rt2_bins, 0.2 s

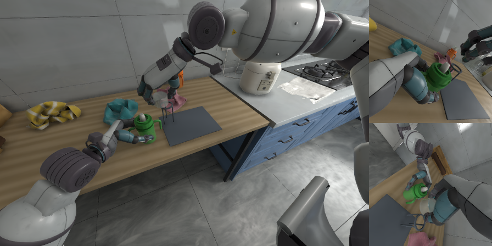R 629 -175 180, 42 -5 -90, 12 99 0, 46, tips 21 23 153, 29 90 154, 6 90 154. L 630 -89 50, 1 -88 -48, -100 0 -1, 59, tips 23 -15 153, 30 -94 155, 7 -95 154. Base. Camera 249 -43 427, 61 -38 -69, -53 -85 0

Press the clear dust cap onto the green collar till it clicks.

0 123 163 130 128 128 146 188 128 128 128 128 128 128 128 128 128 128 128 128 128 128 128 159 128 128 128 128 128 128 128 128 128 128 128 128
